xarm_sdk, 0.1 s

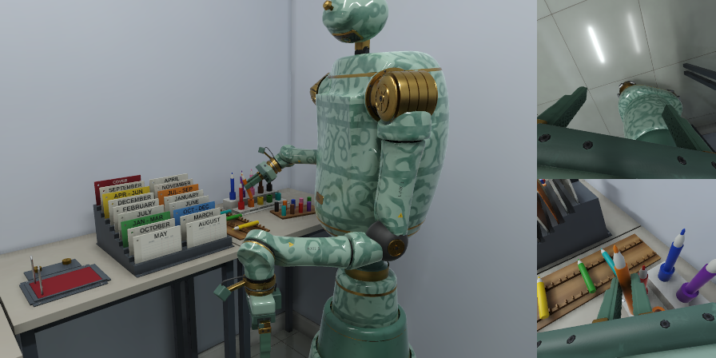R 276 -573 921, 83 3 -55, 11 -99 11, 15. L 355 247 775, 0 0 -100, 0 -100 0, 110. Base. Camera 474 1032 1321, -17 -96 -23, -98 18 -1
right.set_servo_cartesian([275.5, -572.6, 920.8, 168.9, -55.9, 15.4])
right.set_gripper_position(112)
left.set_servo_cartesian([354.6, 247.3, 774.7, 180.0, 0.0, 0.0])
left.set_gripper_position(850)
base.move(0.0, 0.0, 0.0)

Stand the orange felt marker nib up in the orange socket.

right.set_servo_cartesian([259.8, -598.2, 921.5, 170.2, -65.2, 12.5])
right.set_gripper_position(0)
left.set_servo_cartesian([354.8, 247.2, 774.6, 180.0, 0.0, 0.0])
